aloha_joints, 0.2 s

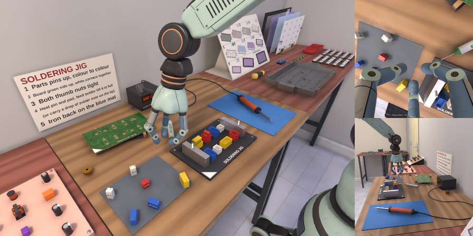R joints -19 7 111 9 44 119, 399 184 912, 6 20 -98, -27 -94 -21, 28, tips 0 -22 147, 19 11 146, -19 11 146. Torso joints 153. Base. Camera 81 491 1269, 55 -62 -56, -76 -65 -2
[-0.335, 0.118, 1.943, 0.155, 0.776, 2.071, 0.20, 0.000, -0.022, 0.147, 0.019, 0.011, 0.146, -0.019, 0.011, 0.146, 0.153, 0.000, 0.000, 0.000]

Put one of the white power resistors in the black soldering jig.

[-0.459, 0.226, 1.781, 0.001, 0.867, 2.394, 0.20, 0.000, -0.022, 0.147, 0.018, 0.010, 0.146, -0.018, 0.011, 0.147, 0.153, 0.000, 0.000, 0.000]
